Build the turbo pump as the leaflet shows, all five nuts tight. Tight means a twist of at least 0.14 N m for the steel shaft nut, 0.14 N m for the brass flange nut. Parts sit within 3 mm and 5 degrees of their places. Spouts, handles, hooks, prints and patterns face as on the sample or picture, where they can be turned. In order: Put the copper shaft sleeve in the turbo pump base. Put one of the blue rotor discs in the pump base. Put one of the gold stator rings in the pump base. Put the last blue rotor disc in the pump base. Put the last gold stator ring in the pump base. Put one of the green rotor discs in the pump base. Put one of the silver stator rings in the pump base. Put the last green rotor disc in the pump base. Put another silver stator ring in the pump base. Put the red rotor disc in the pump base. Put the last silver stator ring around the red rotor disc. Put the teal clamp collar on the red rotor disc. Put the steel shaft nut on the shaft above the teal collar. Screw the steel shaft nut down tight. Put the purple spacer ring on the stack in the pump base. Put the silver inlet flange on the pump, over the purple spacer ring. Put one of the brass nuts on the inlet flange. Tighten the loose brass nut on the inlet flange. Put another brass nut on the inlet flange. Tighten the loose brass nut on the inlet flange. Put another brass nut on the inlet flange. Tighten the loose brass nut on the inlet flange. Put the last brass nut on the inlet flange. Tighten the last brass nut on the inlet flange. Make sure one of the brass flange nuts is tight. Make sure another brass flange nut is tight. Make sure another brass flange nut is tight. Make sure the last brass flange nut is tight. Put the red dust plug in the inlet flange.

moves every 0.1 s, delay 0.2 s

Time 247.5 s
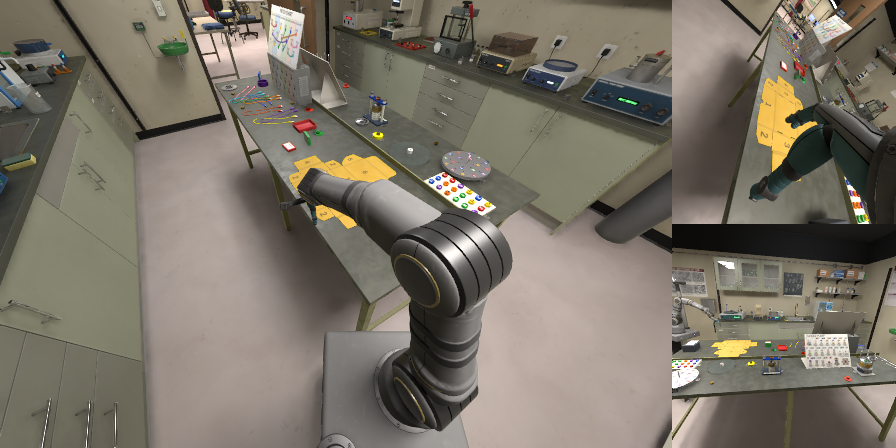C550 R485622373500600505489495599081t513485601i517593603m503594603e530548283 E500550

B506571408
B506570408
B506570409
B506569411
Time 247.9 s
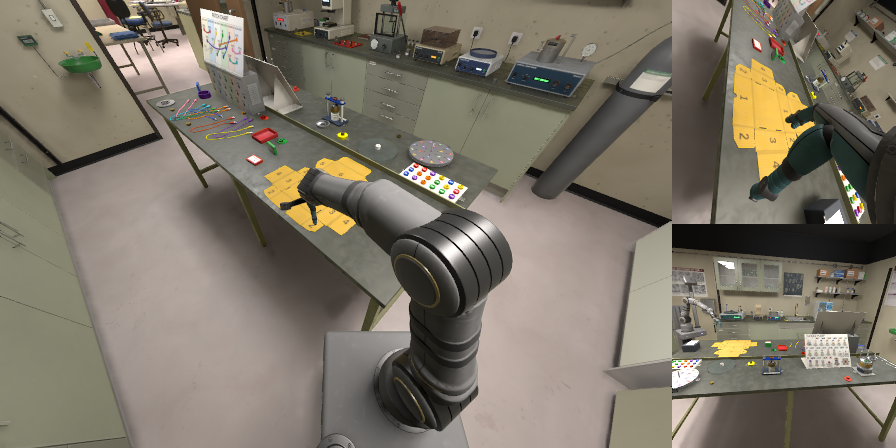C550 R485622373500600505489495599081t513485601i517593603m503594603e530548283 E500550

B505567413
B505565416
B505563419
B505560423
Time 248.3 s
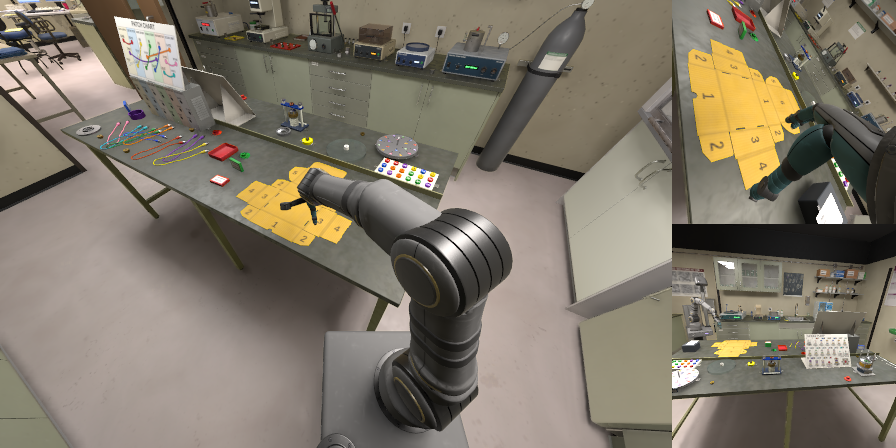C550 R485622373500600505489495599081t513485601i517593603m503594603e531548283 E500550

B504556427
B503552432
B502549437
B502545443
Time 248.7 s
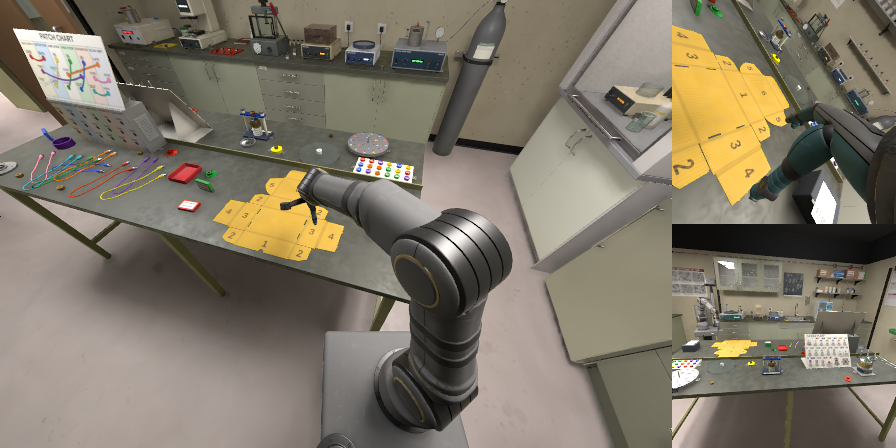C550 R486622373500600505489495599081t513485601i517593603m503594603e531548283 E500550

B502540449
B502534455
B501529462
B501524469
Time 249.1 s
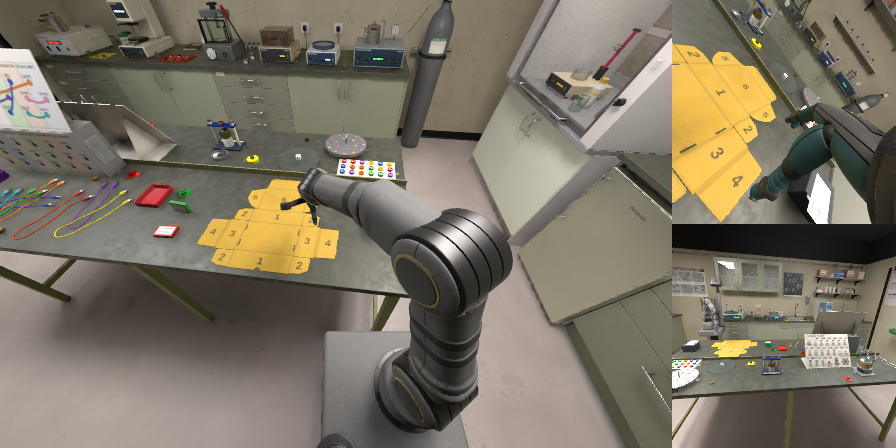C550 R486622373500600505489495599081t513485601i517593603m503594603e531548283 E500550

B500519476
B500513483
B500507491
hold
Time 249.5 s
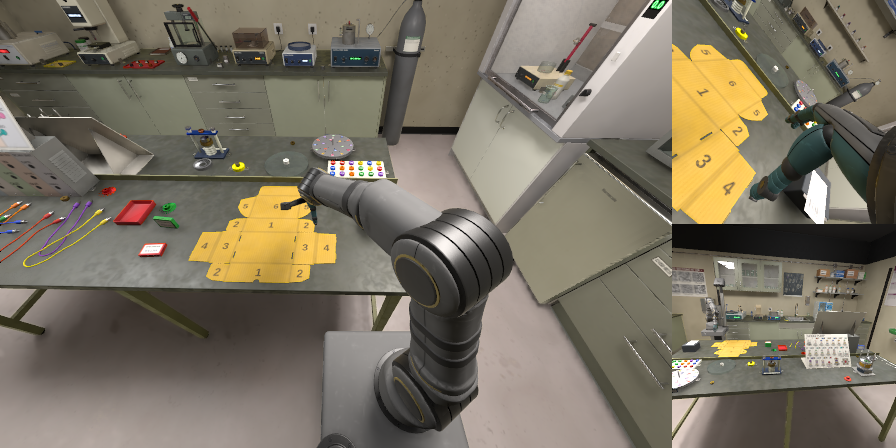C550 R486622373500600505489495599081t513485601i517593603m503594603e531548283 E500550

hold
hold
hold
hold
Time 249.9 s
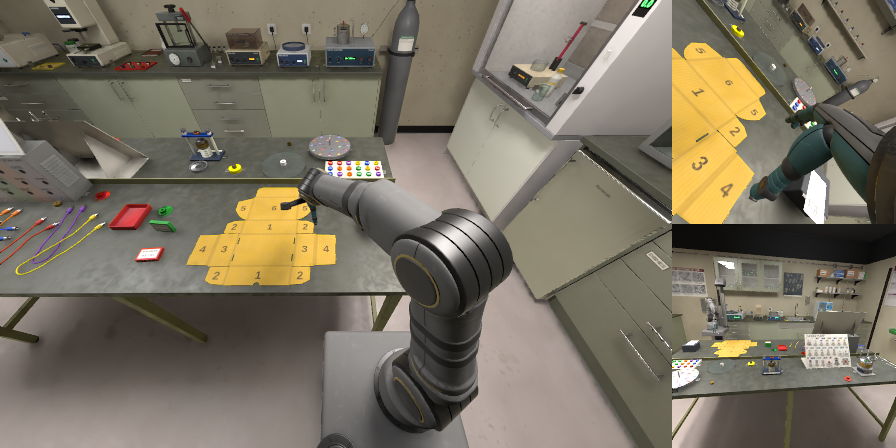C550 R485622373500600505489495599081t513485601i517593603m503594603e530548283 E500550

B501504500
B501511500
B502519501
B503527501
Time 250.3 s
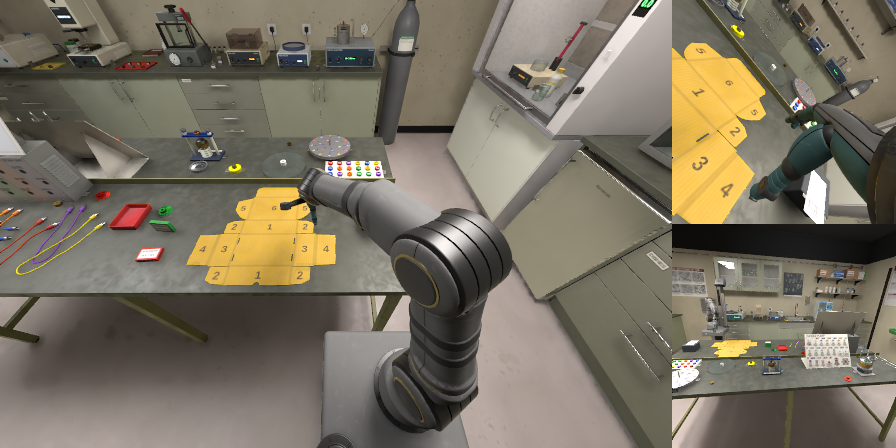C550 R485622373500600505489495599081t513485601i517593603m503594603e530548283 E500550

B505535501
B506542501
B507549502
B507555502
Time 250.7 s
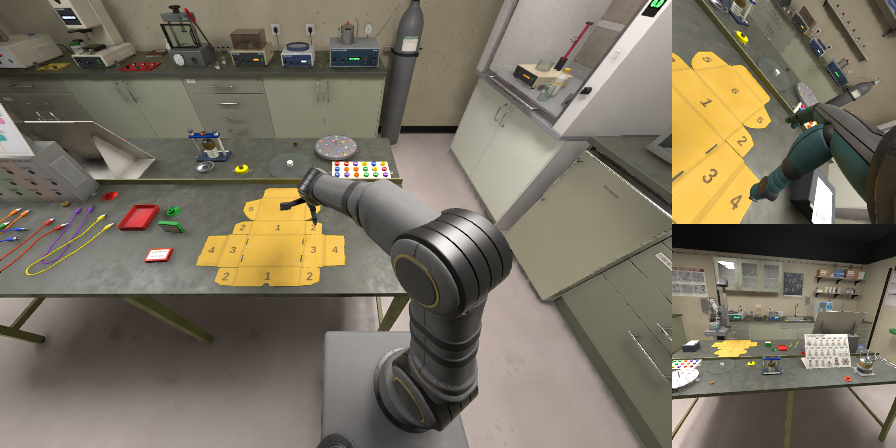C550 R485622373500600505489495599081t513485601i517593603m503594603e530548283 E500550

B508561502
B509565502
B509569502
B510572502
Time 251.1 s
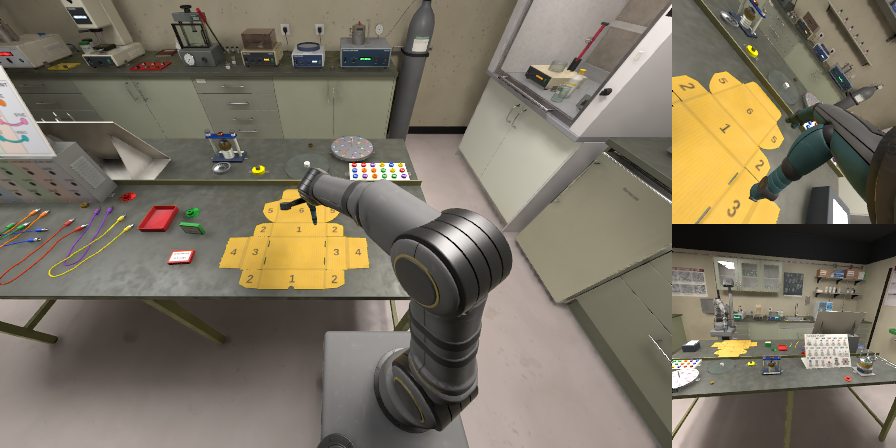C550 R485622373500600505489495599081t513485601i517593603m503594603e530548283 E500550

B510575502
B510577503
B510577503
B510577503
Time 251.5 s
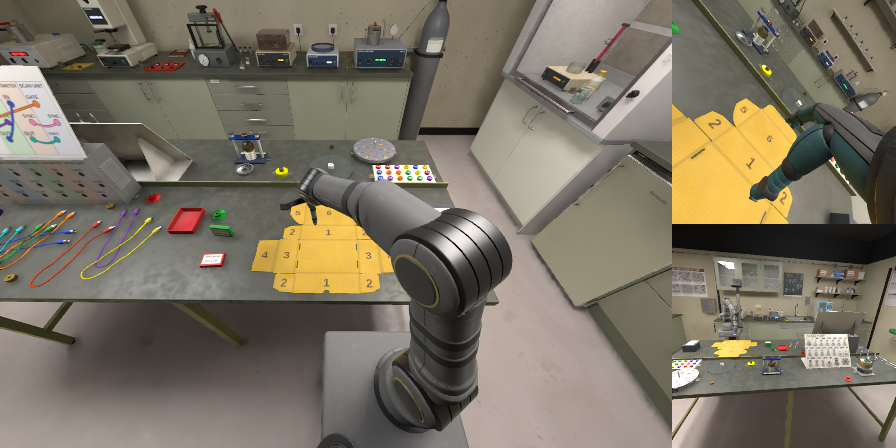C550 R485622373500600505489495599081t513485601i517593603m503594603e530548283 E500550

B510575502
B510573502
B509570502
B509567502
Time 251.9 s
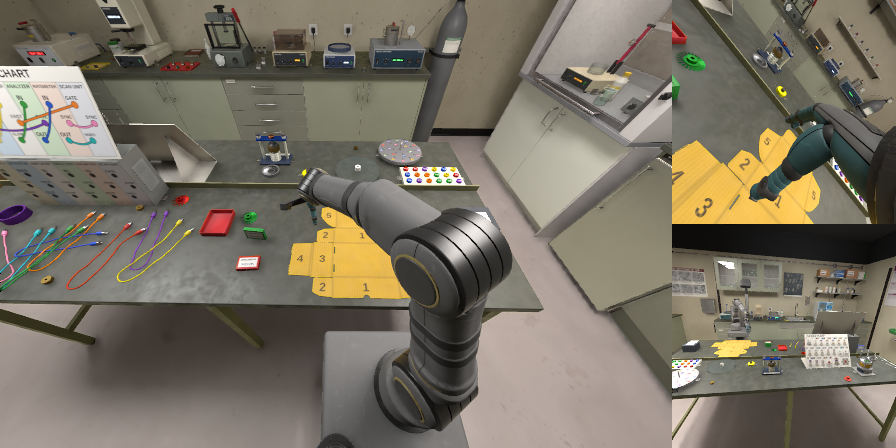C550 R485622373500600505489495599081t513485601i517593603m503594603e530548283 E500550

B508562502
B508557502
B506551502
B506544502
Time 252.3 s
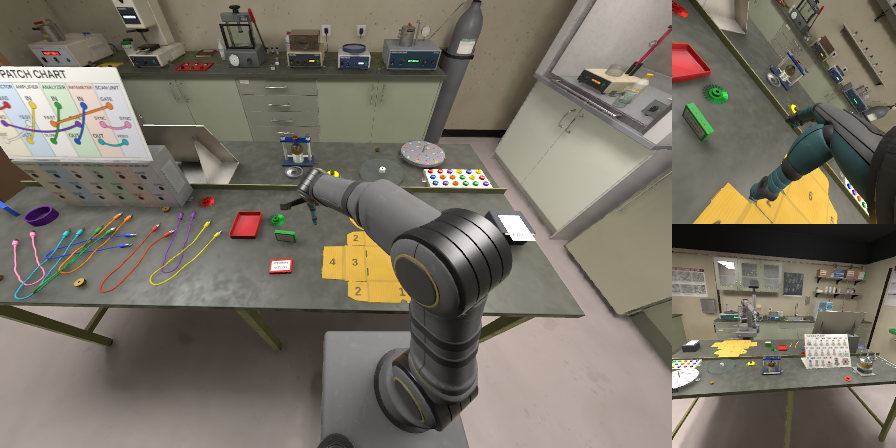C550 R486622373500600505489495599081t513485601i517593603m503594603e531548283 E500550

B505537501
B504529501
B503521501
B502513501
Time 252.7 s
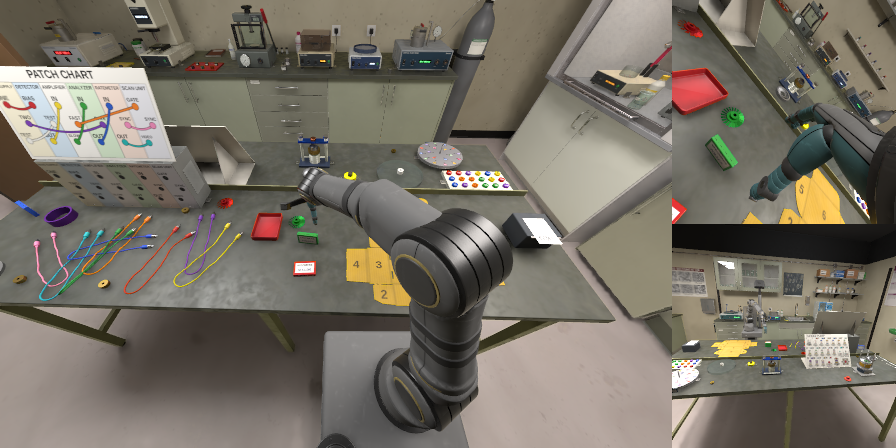C550 R486622373500600505489495599081t513485601i517593603m503594603e531548283 E500550

hold
hold
hold
hold
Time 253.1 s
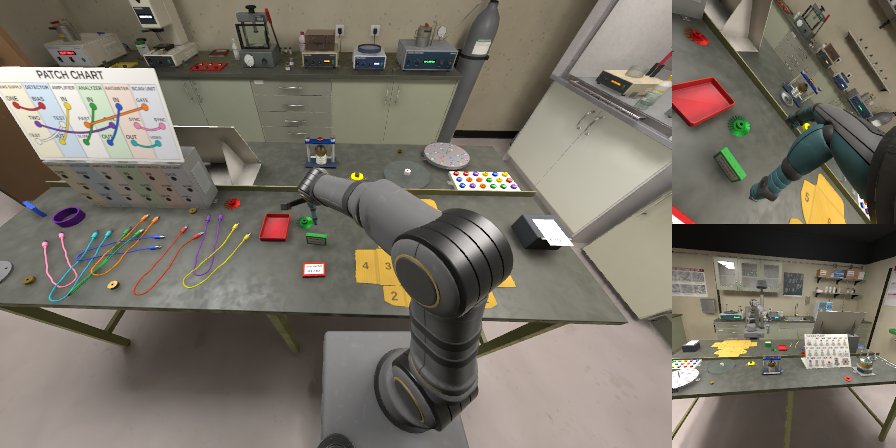C550 R486622373500600505489495599081t513485601i517593603m503594603e531548283 E500550

hold
hold
hold
R496509509500497500500t500502502i500494503m501496502
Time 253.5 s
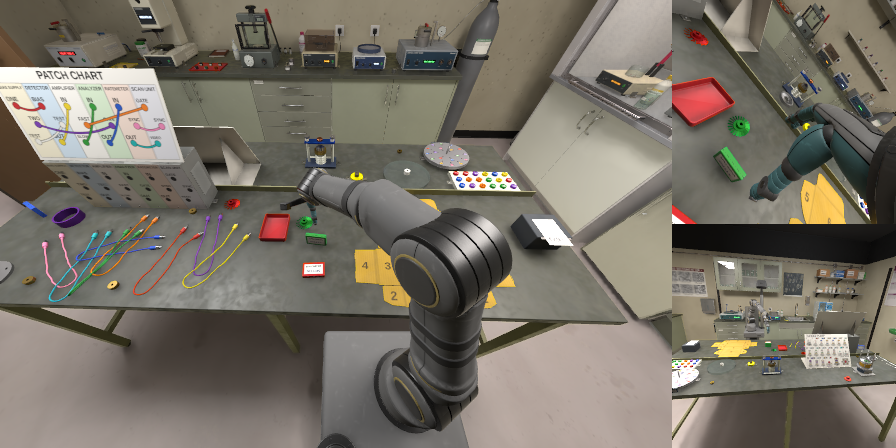C550 R485622373500600505489495599081t513485601i517593603m503594603e530548283 E500550

R490519519500494500500t500508504i500488503m501490502
R482532533500492500500t500512503i500486502m500487501
R477540541500492500500t500513502m500488500
R475545546i500490500m500488500
R474546547500500501500t500509500i500489500m500488500
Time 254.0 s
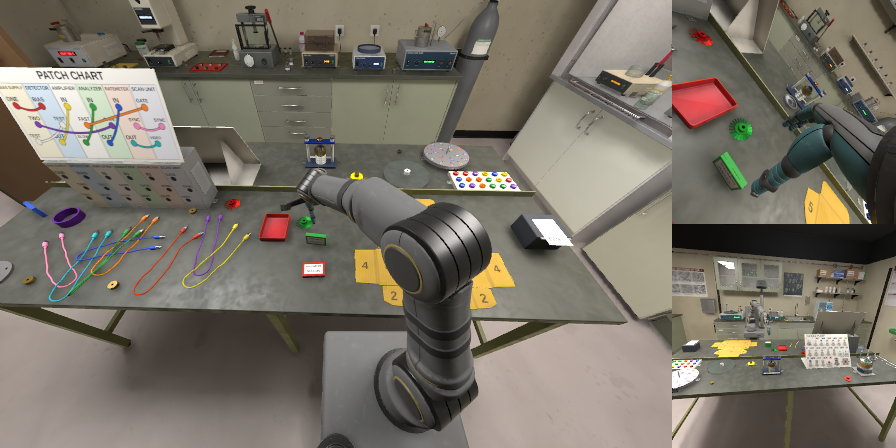C550 R482627378500600505484495599079t513491604i517581606m504585605e528550288 E500550

R476545543501504501500t500512500i500489500m500488500
R479543536501506501500t500512500i500496500m500493500
R486539525501505501500t500510500i500496500m500495500
R492533514t500504500m500496500
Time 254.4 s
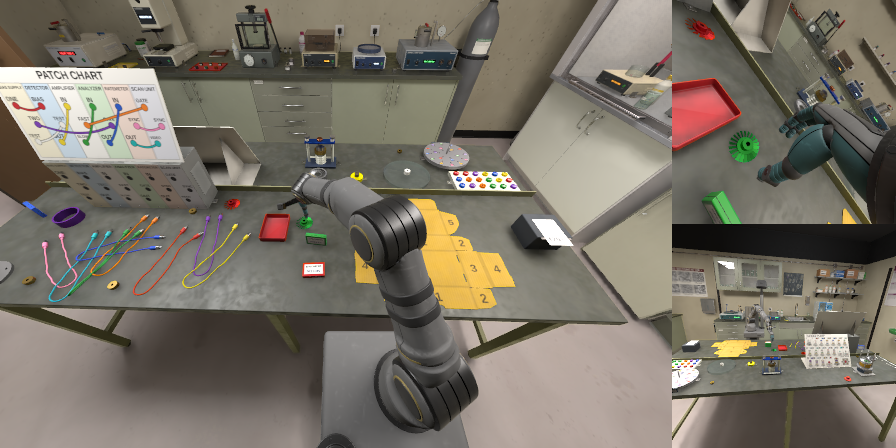C550 R474641392499600504482496598052t513504604i517568606m504570605e519563304 E500550

R498522506501502500500t500503500
Rt500504500i500496500
Rt500501500i500499500
Rt500505500i500496500m500498500
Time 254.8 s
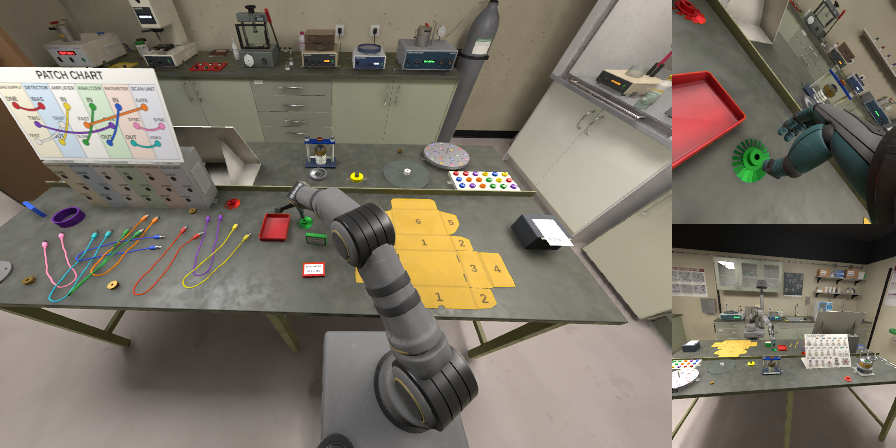C550 R470653399499600505486495599039t513513604i517565606m504564605e513573310 E500550

Rt500499500i500501500m500500501
Rt500499500m500501500
Rm500501500
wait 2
R501509500
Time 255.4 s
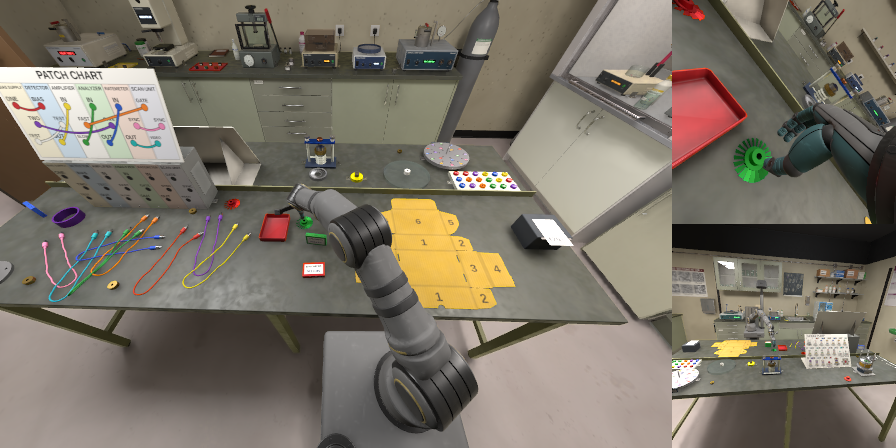C550 R470654399500600505487495599037t513515604i517564606m504564605e512574310 E500550

R502518500
R502526500
R502526500500500501500
R501522500
R501517500
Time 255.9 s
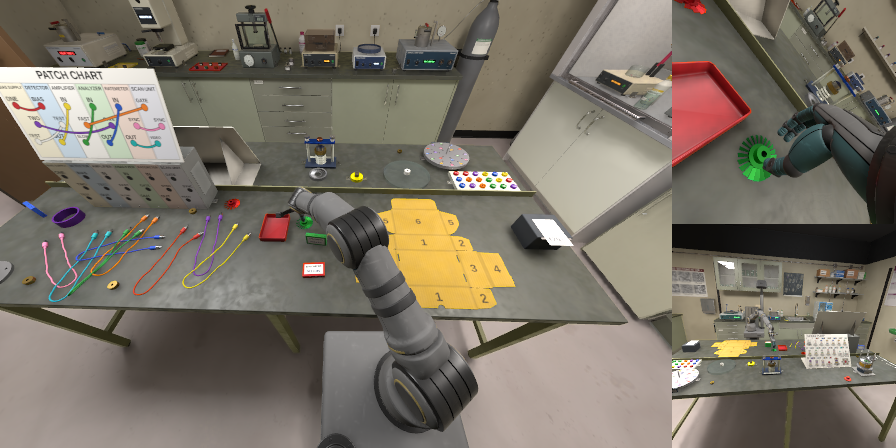C550 R470659399500600505487495599037t513514604i517564606m504564605e511576311 E500550

R501510500
hold
hold
hold
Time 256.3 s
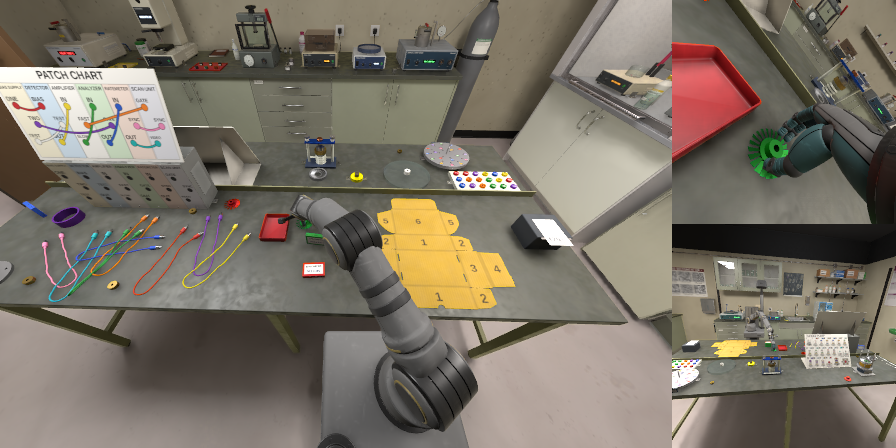C550 R470665399499600505487495599037t513514604i517564606m504564605e509579312 E500550

hold
Rt500503500i500496500m500497500
Rt500505500i500494500m500492500
Rt500505500m500495500
Rt500505500i500494500m500495500
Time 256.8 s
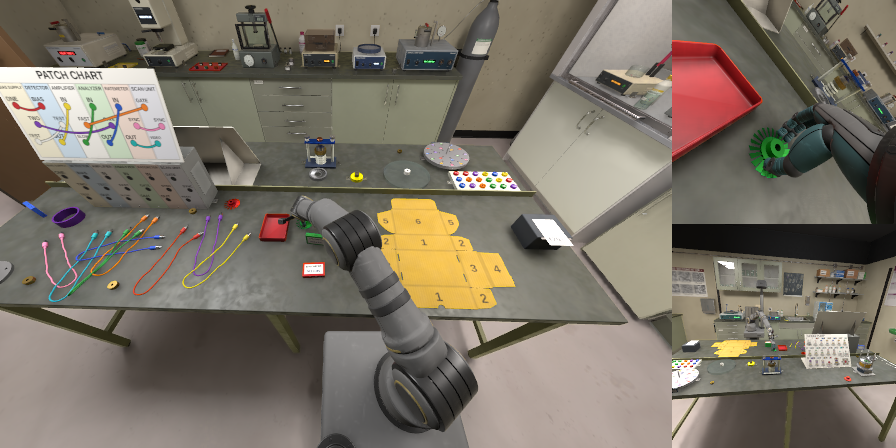C550 R470665399499600505487495599034t513515604i517562606m504563605e509579312 E500550

Rt500504500i500495500m500495500
Rt500504500
Rt500504500i500500499
Rt500502499i500497499m500500499
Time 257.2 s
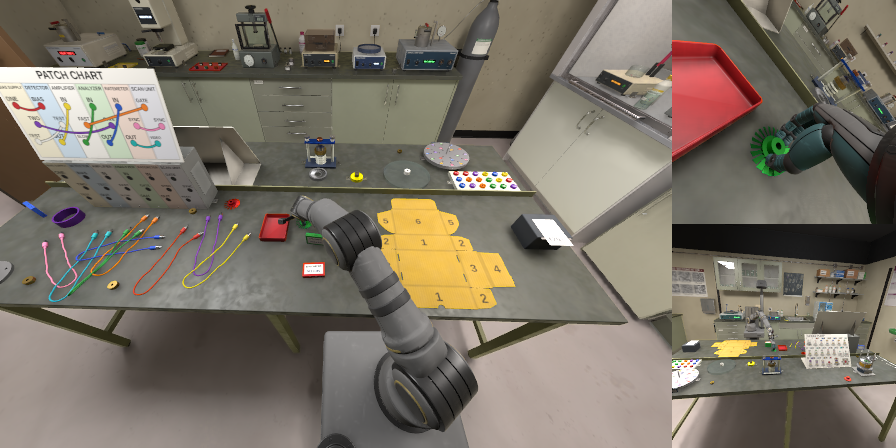C550 R470665399499600505487495599022t513521604i517556606m504555605e509579312 E500550

Rt500505499i500494499m500499499
Rt501509497i500492498m500497498
Rm500497499
Rt501506499i500495499m500498500
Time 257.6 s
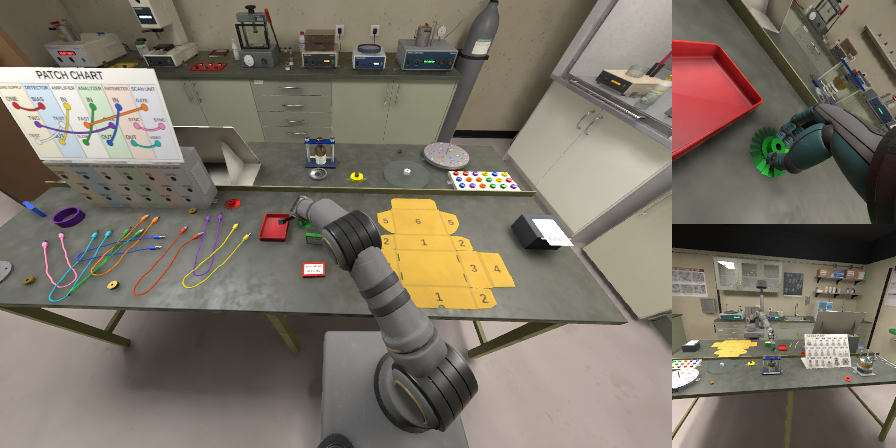C550 R470666399499600505487495599019t513523604i517554605m504554605e509579312 E500550

hold
hold
Rt500507499i500494499m500498500
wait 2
R501488500t501505499i499496499
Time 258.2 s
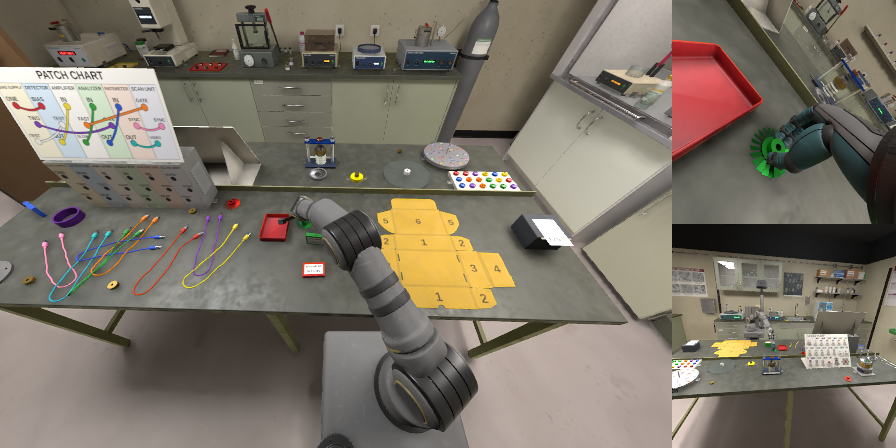C550 R470666399499600505487495599017t513523604i518553606m504553605e509579312 E500550

R501474499t501504499i499497499
R504456493500501500500m500499499
R508446485500502500500t501503499i500497499
R511441476500503500500i500498499
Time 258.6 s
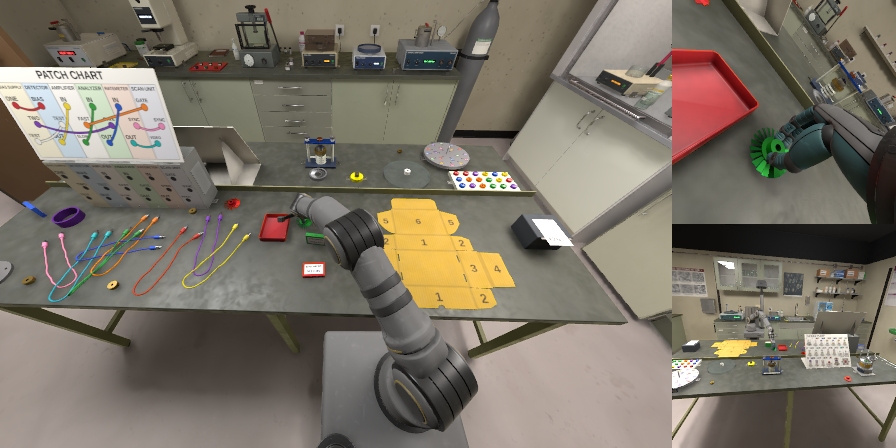C550 R470661398499600505487495599018t513522605i517553606m504553605e510578311 E500550

R513441471500504500500t500504499i500497499
R515441468500505500500t500507499i500496499
R515441467499505499500t501511497i500493498m500498499
R515442466499505499500t501511497m500497499
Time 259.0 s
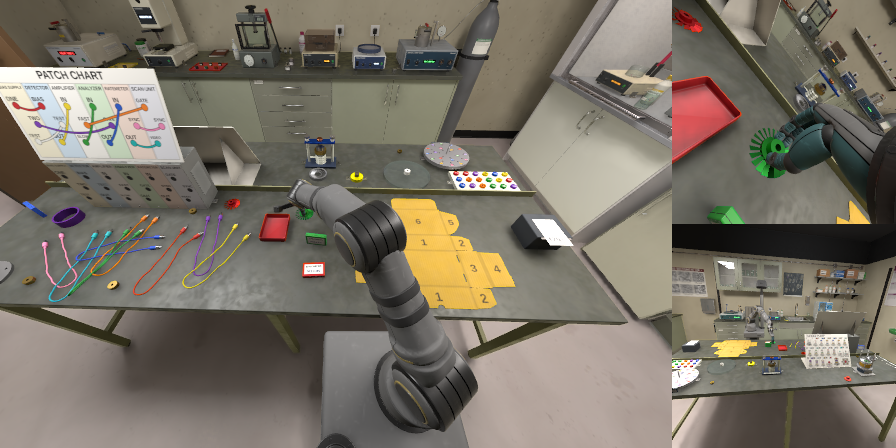C550 R473642391499600506490494599018t513522604i518553605m504553605e515565303 E500550

R515442466499504499500i499492498m500496499
R515443467500504500500
R515444468500504500500t501509498
R513452473499504500500t501508498i500494498m500497499
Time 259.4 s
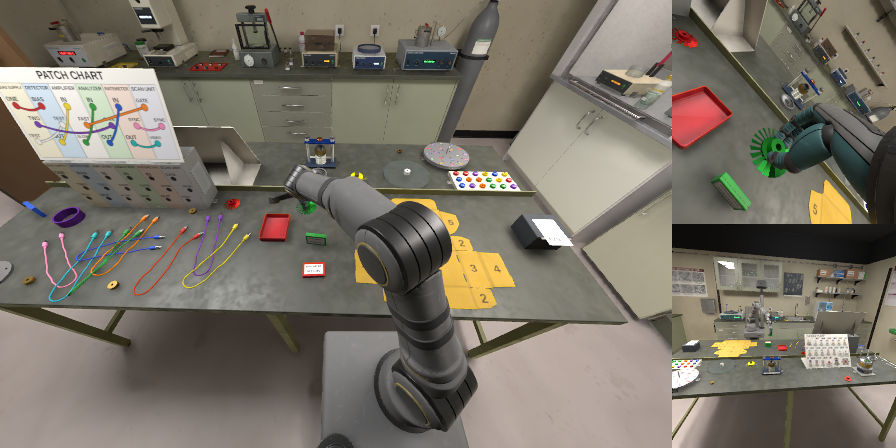C550 R478623380500600506495494600016t513524604i518553606m503553605e522553291 E500550

R510462478499503500500t500506499i500495498m500498499
R506477487t500505499
R504489494t500503500i500497499m500499500
Rt500505499
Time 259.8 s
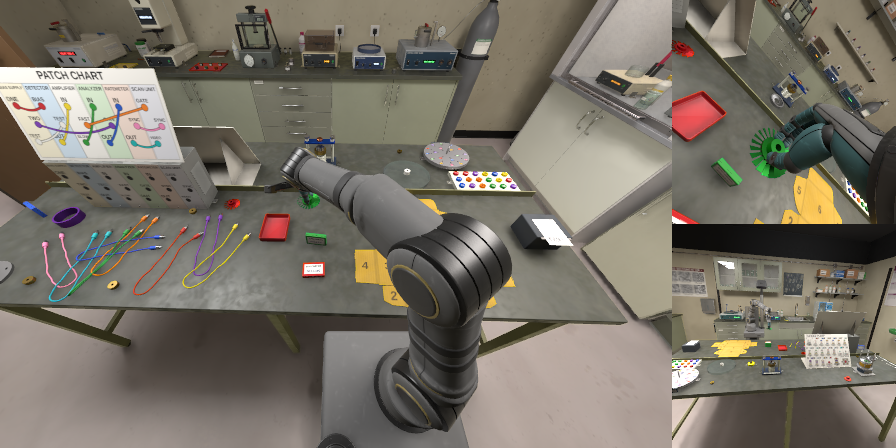C550 R482608371500600506499494600017t513523604i518552605m503552605e529547281 E500550

Rt500507499i500497499
Rt500505499
hold
Rt501504499 B500498500
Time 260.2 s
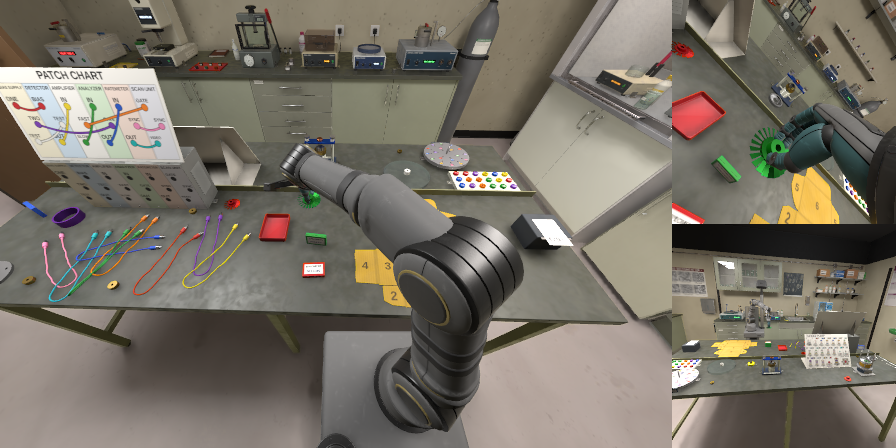C550 R482607370500600505500495600017t513522605i518552605m503553605e530547279 E500550

Rt501503499i500497499 B499493500
Ri500498500 B498486500
Rt500505499i500497499 B497477500
Rt500506499 B496469500
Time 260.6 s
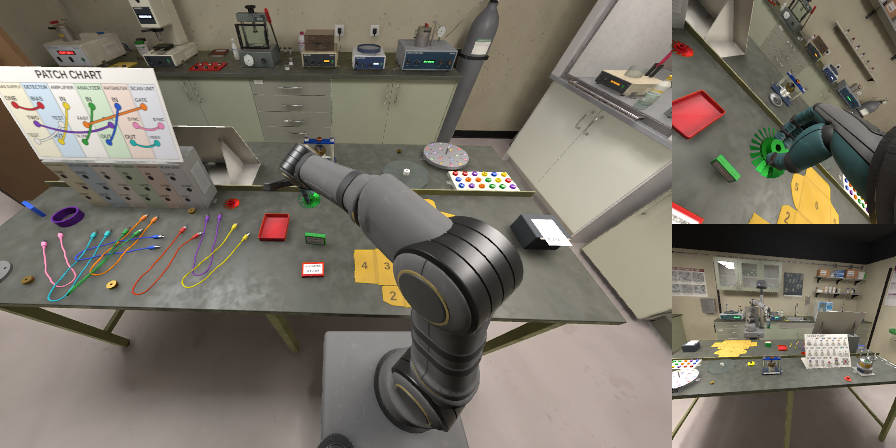C550 R483607370500600505500495600018t513522605i518552605m503552605e530547279 E500550

B495461499
B494455499
B493448499
Rt500506499i499496499 B492443500
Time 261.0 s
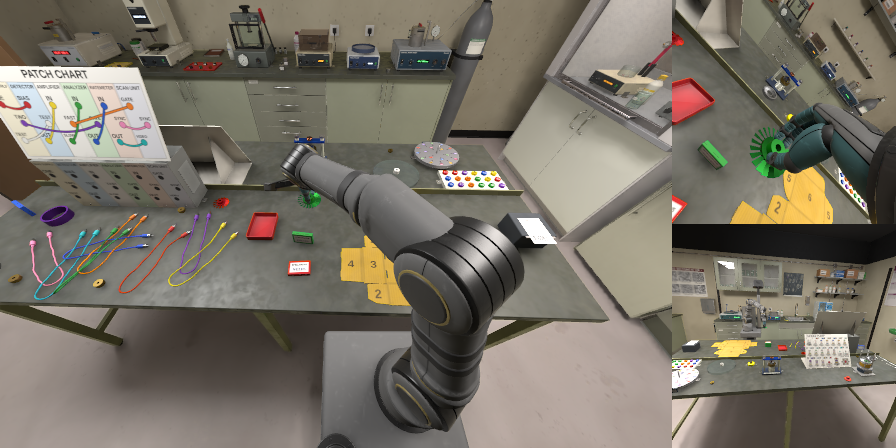C550 R483607370500600505500495600017t513522604i518552605m503553605e529547279 E500550

Rm501498499 B492437500
B491433499
B491429499
Rt500504499i500497499 B490426499
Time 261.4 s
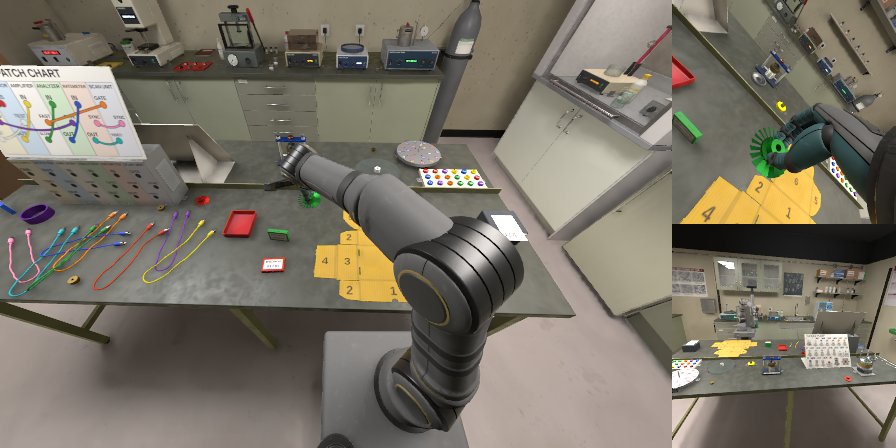C550 R483607371500600505500495600017t513522605i517553605m504552605e527547279 E500550

B490424499
Rm500499499 B490423499
Rt501506499 B490423499
Rt501508498i500496499 B490424500
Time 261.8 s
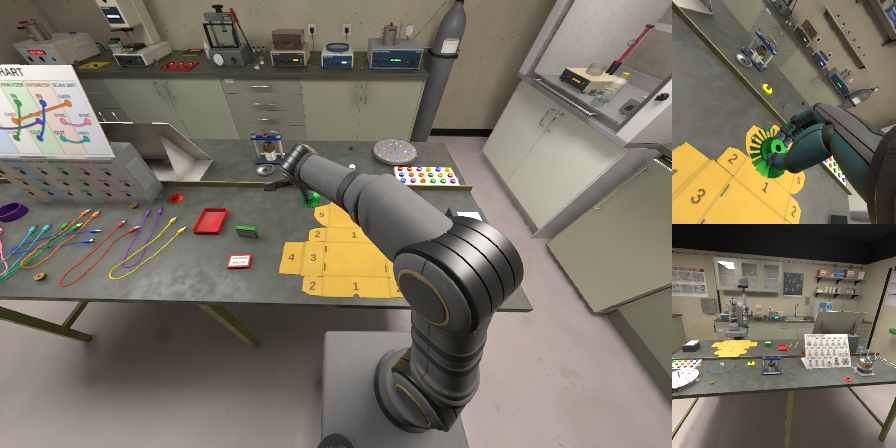C550 R482607370500600505500495600018t513522605i518552605m504552605e526547279 E500550

Rt501509498m500498499 B490425499
Ri500495499 B490428499
B491431499
B492435500
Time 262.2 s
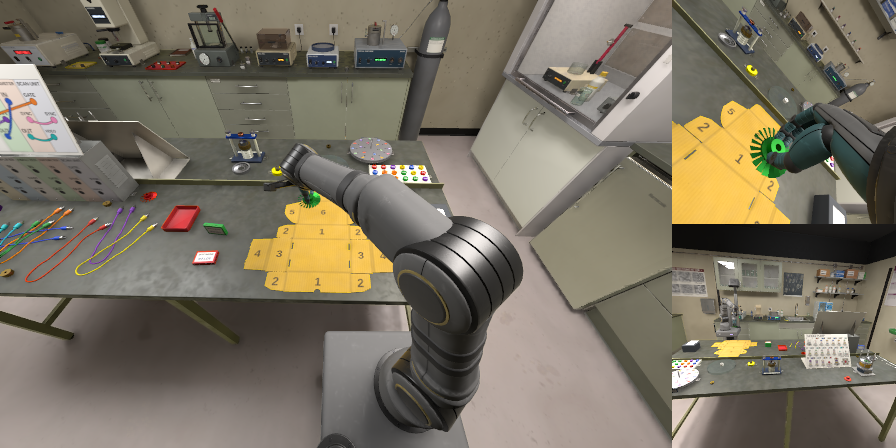C550 R482607371500600505500495600017t513523604i518553605m504553605e526547279 E500550

B492439500
Rt501507499 B492445499
B493452499
B495459499
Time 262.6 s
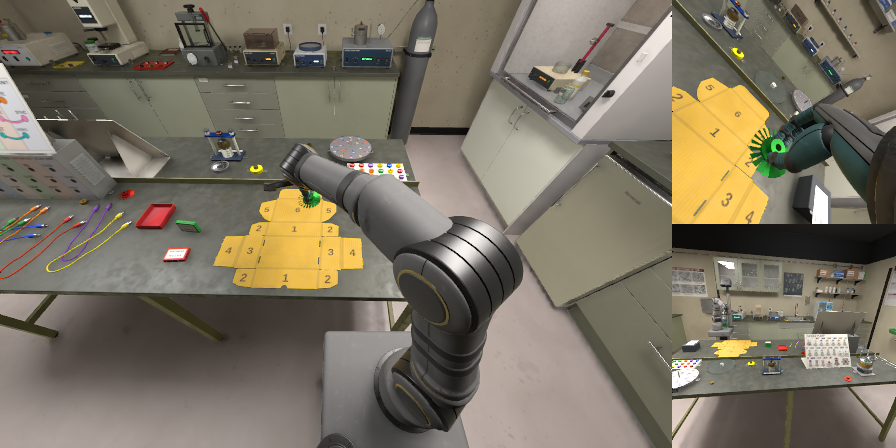C550 R482607370500600505500495600017t513523604i518552605m504553605e527547279 E500550

Rt501505499i499496499m500498500 B496466500
Rt500504499i499497499 B497473500
B497481500
Rt500503499 B498489500
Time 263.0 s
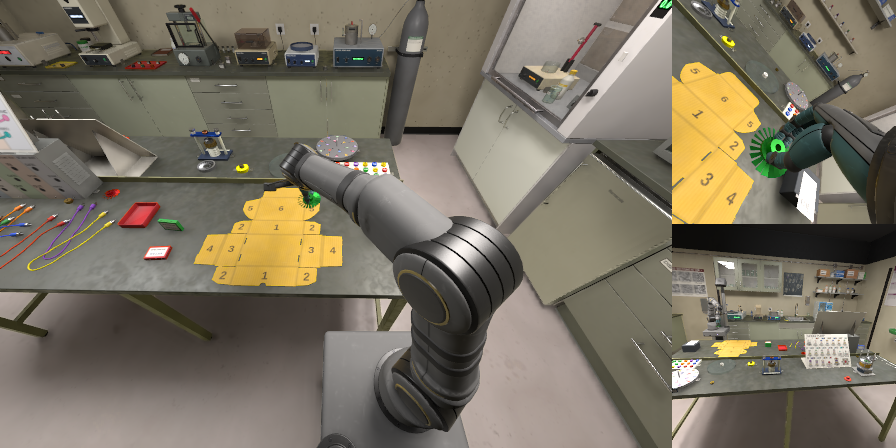C550 R482607370500600505500495600017t513523605i518553605m504553605e528547279 E500550

Ri500498500m500499500 B499495501
Rt500502500 B500495505
Rt500504499 B501491512
Rt500503499 B501484520
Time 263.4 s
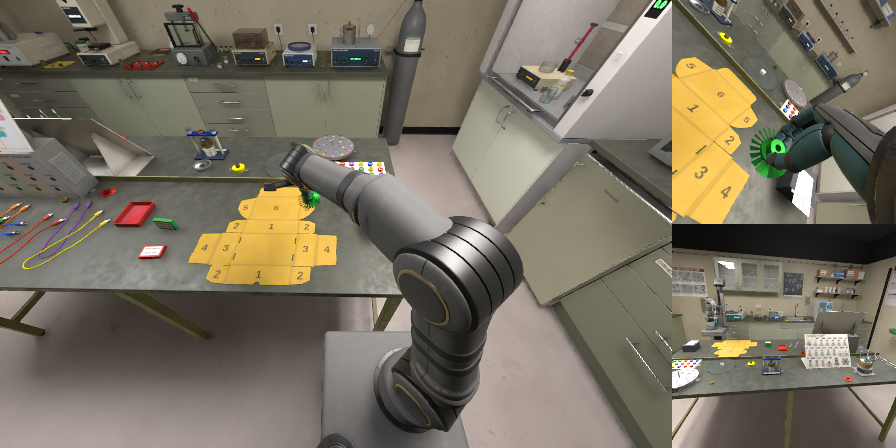C550 R482607371500600505500495600018t513522605i517553606m504553605e530547279 E500550

B501478528
B500473535
Rt500502500 B501468542
Rt500503499 B501462548
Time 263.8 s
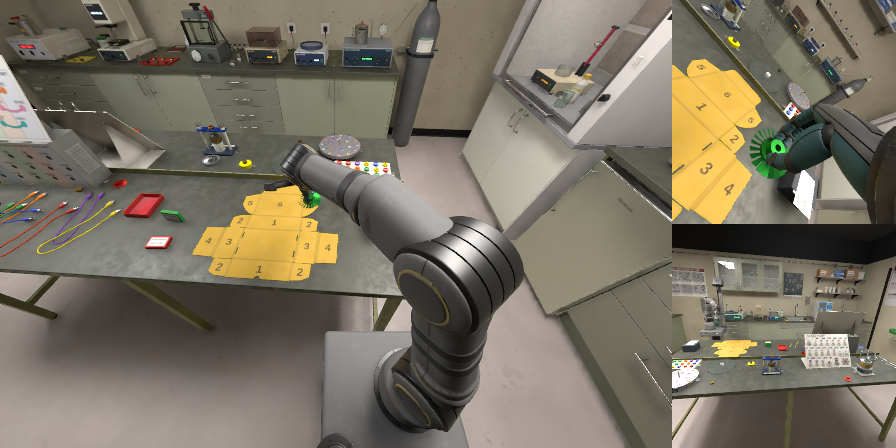C550 R483607370500600505500495600018t513522604i517553606m504553605e530547279 E500550

Rt500504499 B502457554
Rt500503499 B503452560
Rt500505499i500497499 B504448566
B504444571
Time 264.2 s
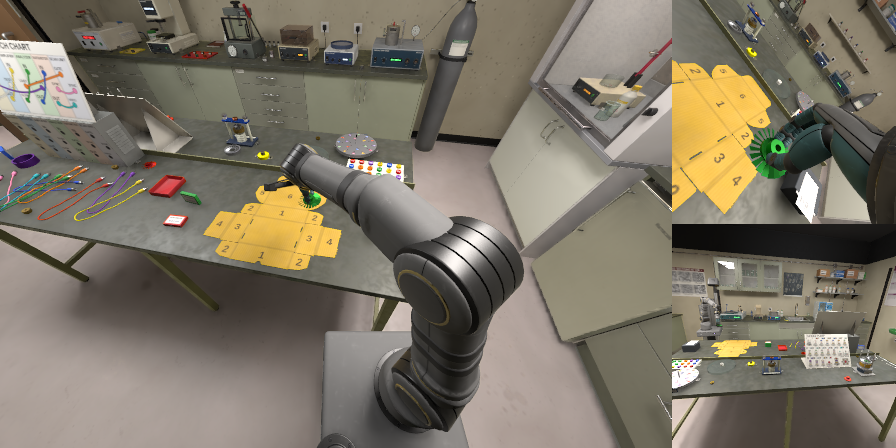C550 R483606371500600505500495600018t513522604i517553606m504552605e529547279 E500550

Rm500499499 B504441575
Rt500506499i500497499 B504438579
B505435583
Rt500507499i500496499 B505433586
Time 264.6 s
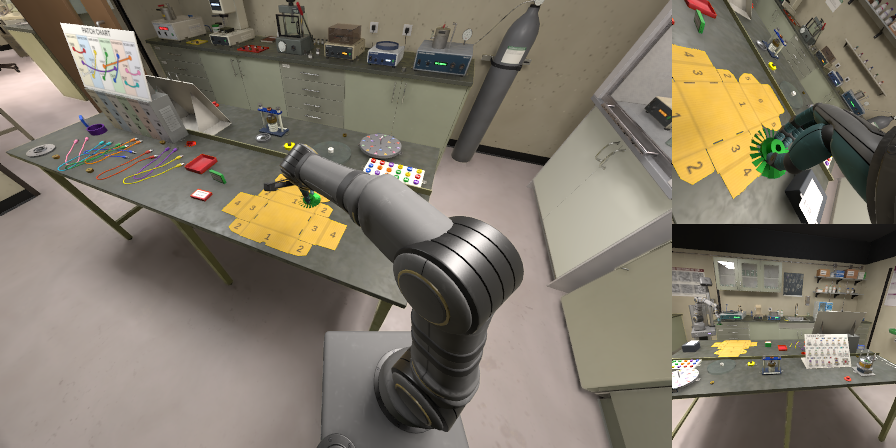C550 R483606371500600505500495600018t513522604i518552606m504553605e528547279 E500550

Rm500498500 B505431588
Rt501507499m500497499 B505429590
Rt501505499 B506428591
Rt501504499i499497499m500498499 B507428592
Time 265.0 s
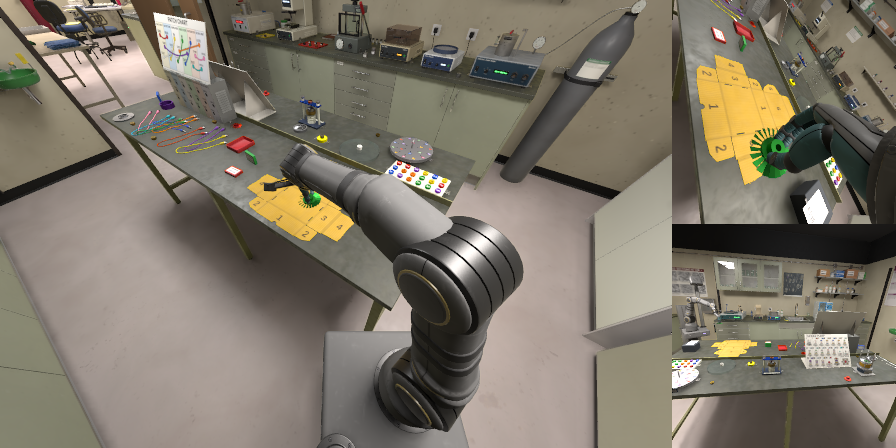C550 R482607371500600505500495600017t513523604i518553606m504553605e528547280 E500550

Rt500503499 B507428592
B506429591
B505430590
Rt500505499i500497499 B505432588
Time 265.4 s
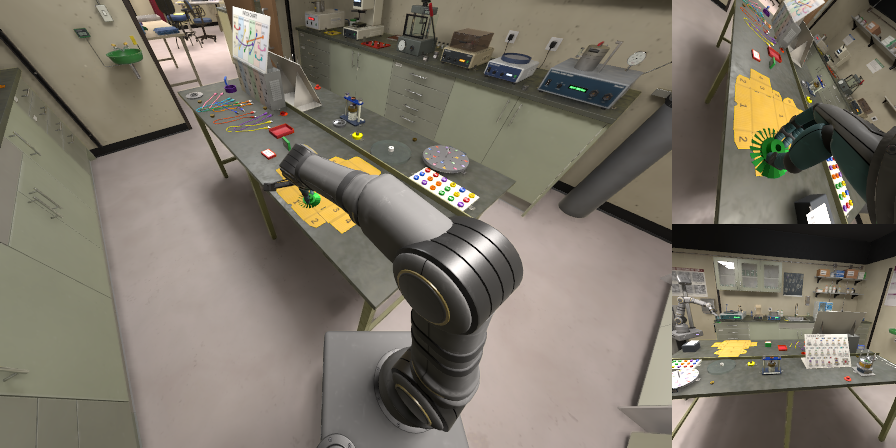C550 R482607371500600505500495600018t513522604i517552605m504552605e528547279 E500550

Rt500506499 B505433585
Rt500507499 B505436581
Ri500496499 B505438578
B504442574
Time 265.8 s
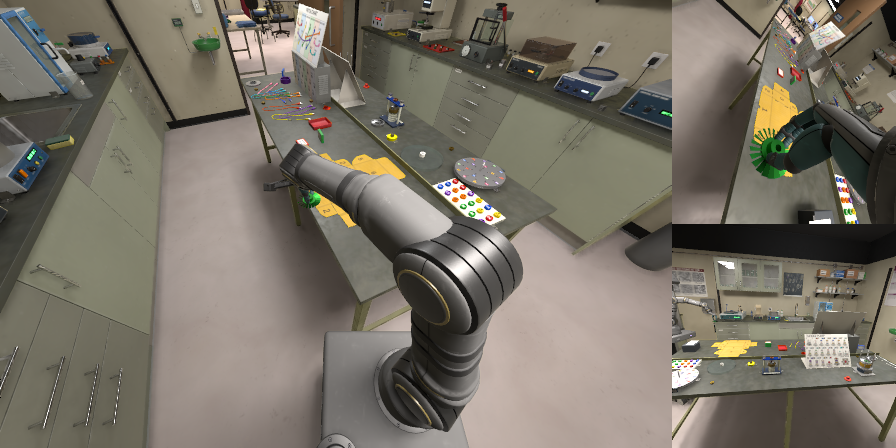C550 R482606371500600505500495600017t513522604i517552605m504552605e528547280 E500550

R500500501t500505499 B503445570
Rt500504499i500497499 B503450564
B503454559
Rt500503499 B502459553
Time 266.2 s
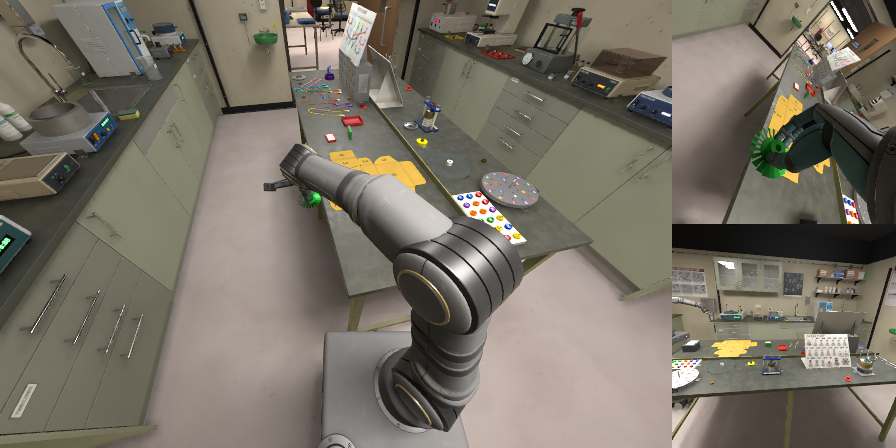C550 R482607371500600505500495600017t513523605i518552605m504553605e528547279 E500550

Rt500504499 B501464546
Rt501505499 B501469539
Rt501506499 B501474532
Rt501507498i500496499 B501480526
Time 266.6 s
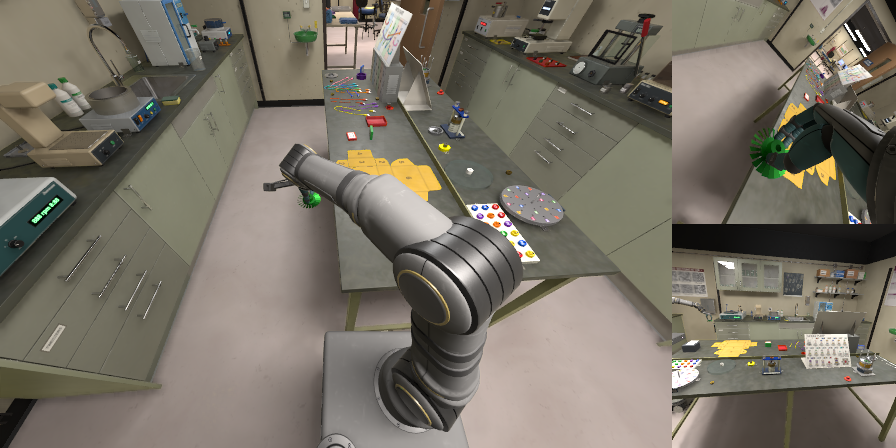C550 R482606370500600505500495600018t513522604i518552605m504552605e529547279 E500550

Rt500507499 B500486518
B500492511
B500496504
Rt500505499 B500495501
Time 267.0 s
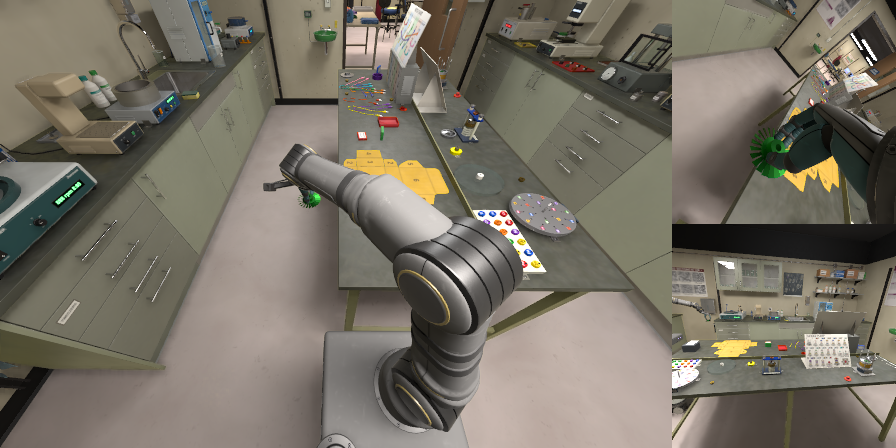C550 R482607370500600505500495600017t513523604i518552605m504553605e530547279 E500550

Rt501504499i499497499 B500489499
B500482499
Rt500503499 B500475499
Ri500498500 B500468500
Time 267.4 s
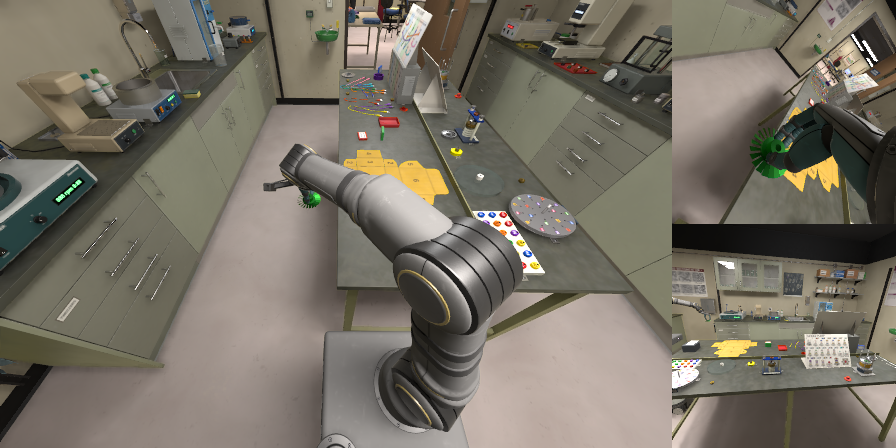C550 R483607370500600505500495600018t513522605i518552605m504553605e530547279 E500550

Rt500505499i500497500 B500462500
Rt500506499i500497499 B500456500
Rt500505499 B500450499
Rt500504499 B500444499
